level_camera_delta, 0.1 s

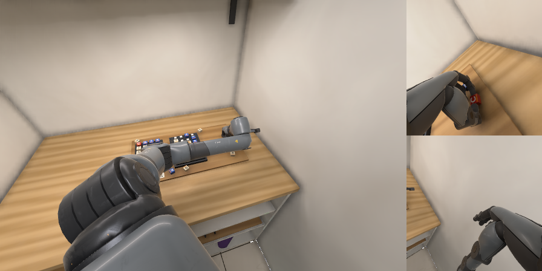R 340 199 133, 0 100 0, 77 0 64, 96, tips 17 -13 122, 29 106 123, 6 107 125, -18 107 121. L 145 593 611, -1 100 0, 21 0 -98, 6, tips 17 -31 108, 26 -64 110, 6 -44 75, -13 -40 67. Base. Head 50 42. Camera 608, 0 67 75, 100 0 0

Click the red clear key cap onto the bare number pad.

R500500500 L500500500500500500494t502496496i499510495m500500499r500500498
